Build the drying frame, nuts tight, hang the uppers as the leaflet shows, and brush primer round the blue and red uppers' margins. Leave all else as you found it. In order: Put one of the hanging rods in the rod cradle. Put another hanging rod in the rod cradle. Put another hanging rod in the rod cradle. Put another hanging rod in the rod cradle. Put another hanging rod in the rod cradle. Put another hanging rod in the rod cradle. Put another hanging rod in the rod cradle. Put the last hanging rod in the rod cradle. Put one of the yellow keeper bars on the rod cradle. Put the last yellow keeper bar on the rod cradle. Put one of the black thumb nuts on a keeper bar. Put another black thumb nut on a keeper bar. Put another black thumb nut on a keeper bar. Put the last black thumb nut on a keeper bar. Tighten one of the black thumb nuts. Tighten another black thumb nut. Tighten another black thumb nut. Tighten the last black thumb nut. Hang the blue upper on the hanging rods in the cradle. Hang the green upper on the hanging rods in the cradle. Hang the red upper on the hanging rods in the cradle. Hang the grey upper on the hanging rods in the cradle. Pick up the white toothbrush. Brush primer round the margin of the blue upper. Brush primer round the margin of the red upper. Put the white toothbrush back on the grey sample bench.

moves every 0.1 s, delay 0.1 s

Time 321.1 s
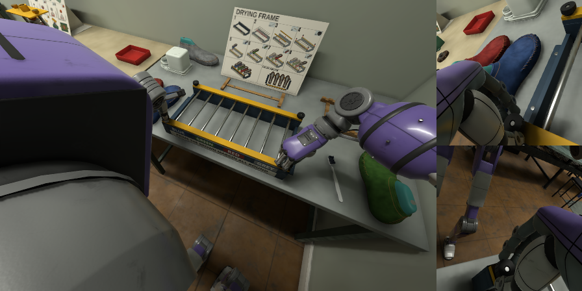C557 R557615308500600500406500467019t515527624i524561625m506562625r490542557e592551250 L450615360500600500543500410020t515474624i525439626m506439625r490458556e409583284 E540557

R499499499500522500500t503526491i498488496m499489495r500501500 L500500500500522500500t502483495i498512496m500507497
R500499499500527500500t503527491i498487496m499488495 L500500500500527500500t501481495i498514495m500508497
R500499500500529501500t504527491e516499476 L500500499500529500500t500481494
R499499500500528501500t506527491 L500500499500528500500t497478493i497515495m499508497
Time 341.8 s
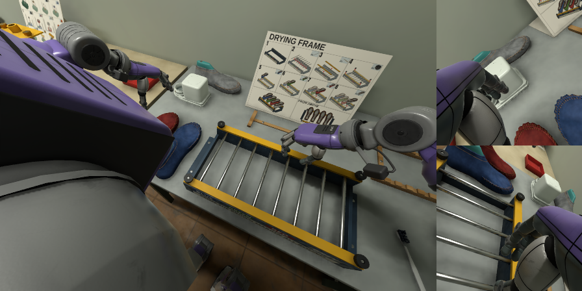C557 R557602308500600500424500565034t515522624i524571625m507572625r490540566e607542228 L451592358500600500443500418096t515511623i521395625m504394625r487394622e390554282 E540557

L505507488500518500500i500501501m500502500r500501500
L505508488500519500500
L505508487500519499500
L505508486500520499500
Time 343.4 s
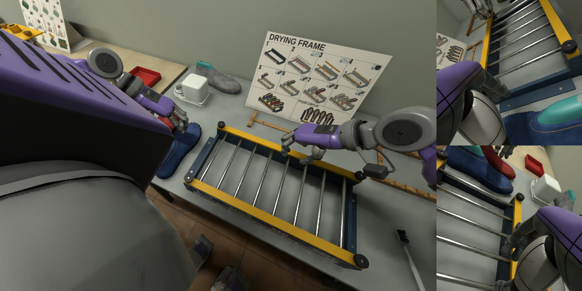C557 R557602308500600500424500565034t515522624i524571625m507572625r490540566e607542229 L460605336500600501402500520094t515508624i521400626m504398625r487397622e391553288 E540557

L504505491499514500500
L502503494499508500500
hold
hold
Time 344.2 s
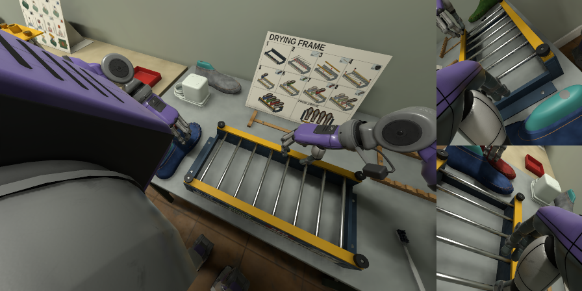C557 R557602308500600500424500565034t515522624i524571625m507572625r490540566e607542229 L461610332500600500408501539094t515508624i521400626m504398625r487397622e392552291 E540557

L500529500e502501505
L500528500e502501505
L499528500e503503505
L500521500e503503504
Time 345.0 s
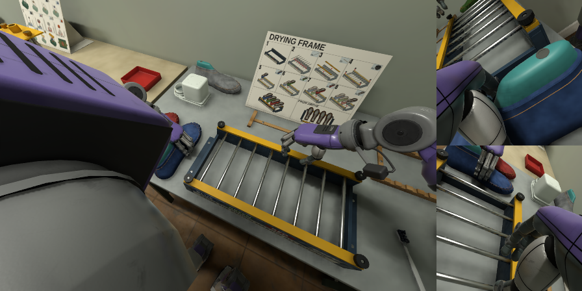C557 R557602308500600500424500565034t515522624i524571625m507572625r490540566e607542228 L461628332500600500408501539094t515508624i521400626m504398625r487397622e394554295 E540557

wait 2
Rt500496501i500505501m500502501r500500501
Rt500486502i499516502m499510502r500498513
Rt500474501i498527501m499523502r499507537
Rt501472499i497527498m498525501r497544553
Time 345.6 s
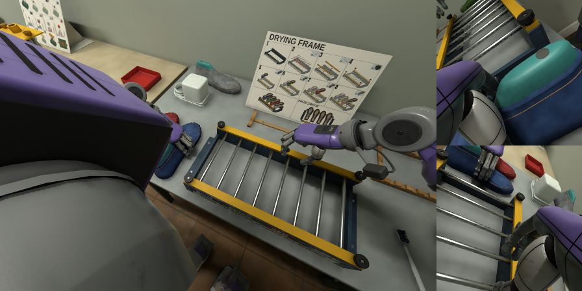C557 R557602308500600500424500565043t515518625i524577627m506575626r490539569e607542229 L461628332500600500408501539094t515508624i521400626m504398625r487397622e394554295 E540557

Rt501478497i498518497m498524499r498561542
Ri499508497m498514498r499553519
Rr500531501
Rr500514498
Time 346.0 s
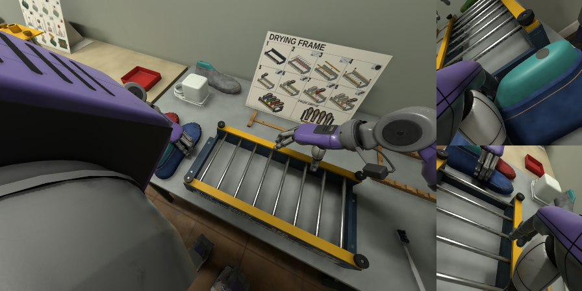C557 R557602308500600500424500565096t516489623i521604625m504604626r488593624e607542229 L461628332500600500408501539094t515508624i521400626m504398625r487397622e394554295 E540557

Rt500502501i500497501m500498500r500503498 Lt500495500m500502500r500502500
Rt500503501i499495502m500499500 Lt500493500i500500499m500505500r500504500
Rt500512503i499490503m500497500 Li500500499r500505500
Rt499503501i500499501m500497500 Lt500494500i500500499m500505500r500505500
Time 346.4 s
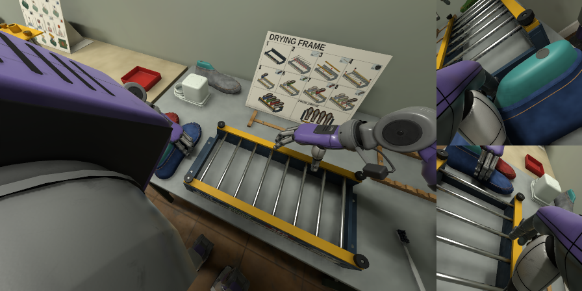C557 R557602308500600500424500565096t516489624i521603625m504604626r488603621e607542229 L461628332500600500408501539089t515504624i521401626m504400625r487399622e394554295 E540557

Rt500508502i500497501 Lt500493501m500505500r500505500
Rt500496499i500504499 Lt500493500m500505500r500505500
Rt500497499 Lt500494500i500491498m500505500r501500500
Lt500501500m500505500r500499500
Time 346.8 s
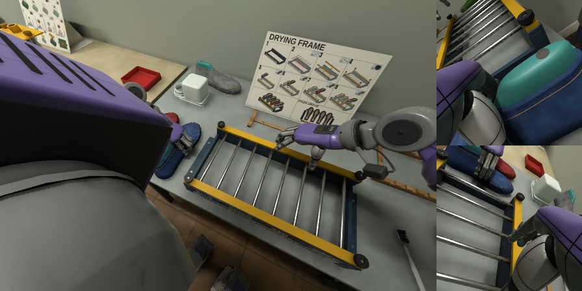C557 R557602308500600500424500565089t515496625i521599626m504602626r488603621e607542229 L461628332500600500408501539076t515497625i521405627m504406625r487404622e394554295 E540557

Lt500492500i500497499m500502500r500501500
Lt501475499i500510502m500506500r500503500
Lt502459493i500520503m500511499r500506500
Lt502458492i500518502m500513499r500507501
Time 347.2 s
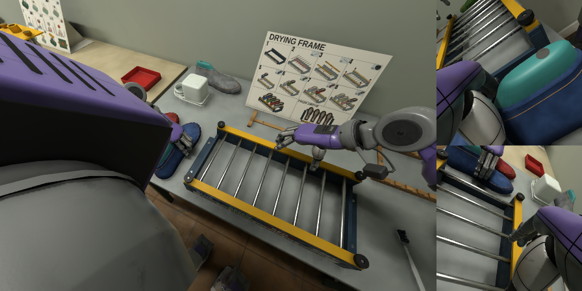C557 R557602308500600500424500565094t515492624i521600626m504602626r488603621e607542229 L461628332500600500408500539073t515494624i520405627m504407625r488404622e394554295 E540557

Lt502459491i500516501m500516498r500508501
Lt502459491i500517501
R499499500500500501500 L499499500
R497494500503500505500 L499487500r501507500
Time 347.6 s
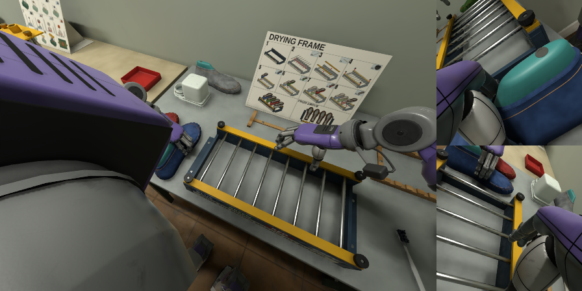C557 R557602308500600500424500565094t515492624i521600626m504602626r488603621e607542229 L461628332500600500408500539069t516492625i520408628m504407625r487405622e394554295 E540557

R494488501505500510500 L501474500500500498500
R492485500507500514500 L506463499498500494500
R492483500508499516500 L510459498494499490500t500457490i500514501r500506500
R492483500508499516500 L514463497492499487500
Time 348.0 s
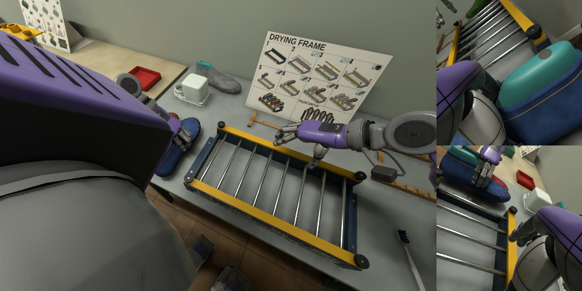C557 R554597309487599507425485565094t515492624i521600626m504602626r488603621e608545224 L462619332504600499408504539069t517493625i520409628m503408625r488406622e393554292 E540557

R490482500508500517500 L516469497491499485500e502505500
R490482500508500517500 L517473497491498485500e502506500
R491483500508499516500 L516475497491498485500e503508500
R491484501508499516500 L516475497491498484500e504510500
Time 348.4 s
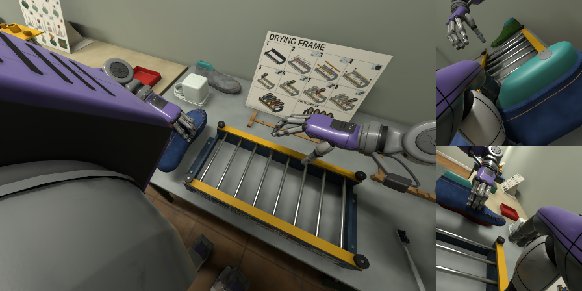C557 R549589309463591518431460561094t515492624i521600626m504602626r488603621e608552218 L469605330524596487410528535069t516493625i520409628m503408625r487406621e393556291 E540557

R490483501508500517500 L516476496490498484500
R489484500508500517500 L517476496490498485500
R490483500508500517500 L517475496491498485500
R490484501508499517500e488522497 L517475496491499484500
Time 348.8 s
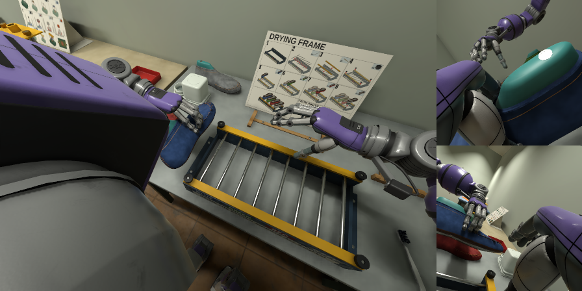C557 R544581310442577528444438554094t515492624i521600626m504602626r488603621e605562214 L477594328546585475419552527069t516493625i520410628m503409625r487406621e395560291 E540557

R489484501508499517500 L517476496491499484500
R489484501508500516500 L517477497491498484500t500457490i500513501m501513499r501507500
R489485501508500516500 L516477496490498484500
R489484501508499517500e474533502 L517476496490498484500e517531491
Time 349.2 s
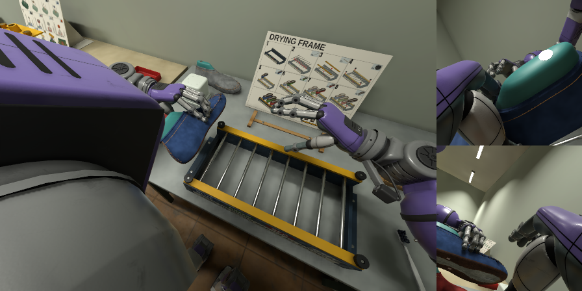C557 R539573311426557536461420545094t515492624i521600626m504602626r488603621e599572213 L486584326565568466433572517069t515494625i520410628m504409625r487407621e398567290 E540557

R489484501508499517500e469536504 L517477496491498485500e525539488
R489484501508500517500e466534504 L518476496491498484500e530541487
R489484501508500516500e464530506 L518476495491498484500e529534488
R488485501508499516500e461528508 L518477495491498484500e531532488
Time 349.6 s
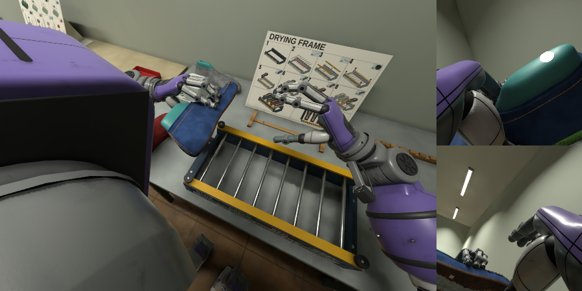C557 R533565311414532541482408534094t515492624i521600626m504602626r488603621e587586214 L494573324579546460452587504069t514495625i520411628m504410625r488407621e408582286 E540557

R488485502508499517500e459526509 L518477495491498484500t503455490i500511501e533530487
R489486502507500516500e460522509 L518477495491498484500e537529486
R492488501506500512500e468515507 L518477495491498484500e536525487
R495493500504500507500e483507504 L517479496491499486500
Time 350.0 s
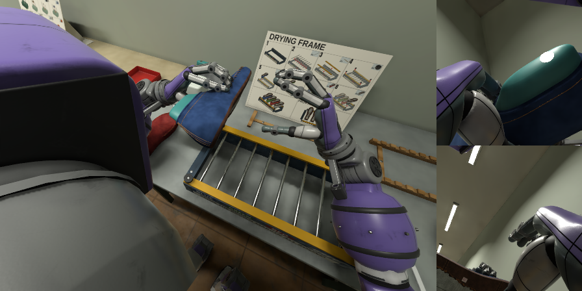C557 R529558312410506542505403523094t515492624i521600626m504602626r488603621e570597218 L502563322588521457473596490069t514495625i520411628m504410625r488407621e422594280 E540557

Re495502501 L513484496493499489500
L507490498496499493500
hold
L500499500
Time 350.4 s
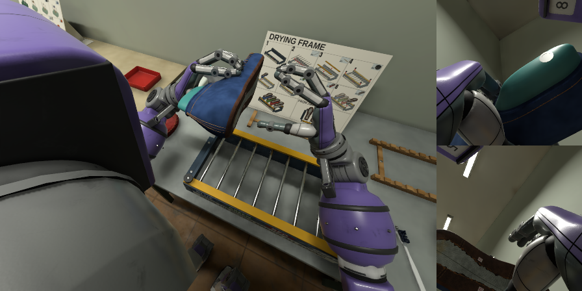C557 R527556312409499543511403520094t515492624i521600626m504602626r488603621e566599219 L507555321591501458489597480069t514495625i520411628m504410625r488407621e431600277 E540557

Lt504455490i500510501r500507501
hold
hold
R500500499 L500499499
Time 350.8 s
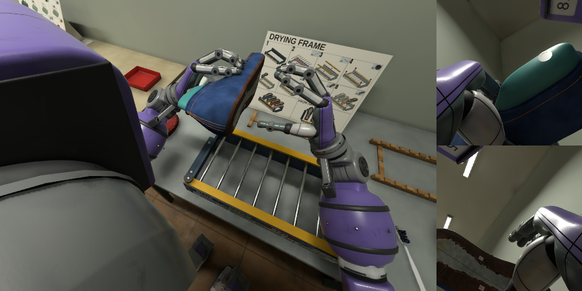C557 R527556312409499542511403520094t515492624i521600626m504602626r488603621e566599219 L508555321591501458490597480069t515494625i520411628m504409625r488407622e431600277 E540557

L500499498r500506500
R500500499
hold
hold
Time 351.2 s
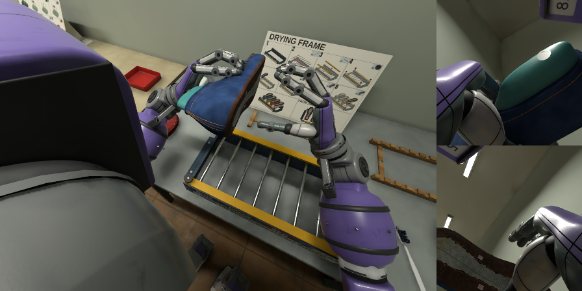C557 R527556312409499542511403520094t515492624i521600626m504602626r488603621e566599219 L508555320591501458490597480069t515494625i520410628m504409625r487407622e431600276 E540557

R487500506500500501500
R474500511501499502500
R470500513
R474500512
